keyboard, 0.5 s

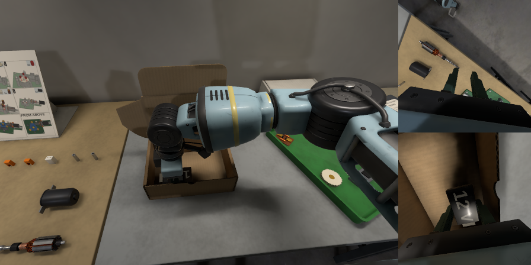R -68 464 268, 0 100 0, 11 0 -99, 51. L -484 327 31, -1 100 1, -87 0 -50, 30. Base. Head -5 46. Camera 497, 0 72 69, 100 0 0

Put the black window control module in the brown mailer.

R> f17 w1 z15
